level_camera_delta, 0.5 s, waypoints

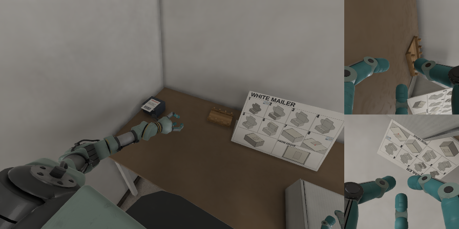R 470 509 95, 48 21 85, -87 3 49, 20, tips 0 -18 146, 16 9 146, -16 9 147. L 32 652 607, 68 40 62, -3 -82 57, 39, tips 0 28 147, 24 -14 146, -24 -14 147. Base. Head 30 44. Camera 733, 0 70 72, 100 0 0

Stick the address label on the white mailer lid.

R500500500500500500501t500500500i500500500m500500500 L293497559544463537501t500500500i500500500m500500500 B500500500 E499500
